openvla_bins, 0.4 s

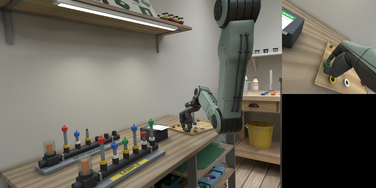R 281 213 1260, 5 99 13, -43 -9 90, 10, tips 20 34 149, 21 75 151, 8 52 89, -13 48 79. Base. Camera 378, -6 -99 -10

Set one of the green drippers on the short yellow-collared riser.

127 111 126 128 128 128 0 129 136 126 129 121 125 128 129 124 128 128 125 128 128 128
